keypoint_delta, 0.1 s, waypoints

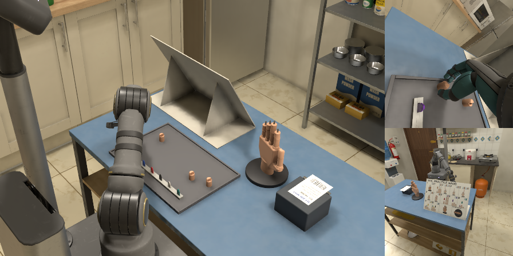R -205 1078 1402, 0 100 0, -1 0 100, 28, tips 13 19 104, 20 59 105, 5 60 105. Base. Camera 1111, 0 59 80, 100 0 0

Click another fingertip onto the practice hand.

R500502500499499505500499496t500499500i500500500m500500500 B501500500
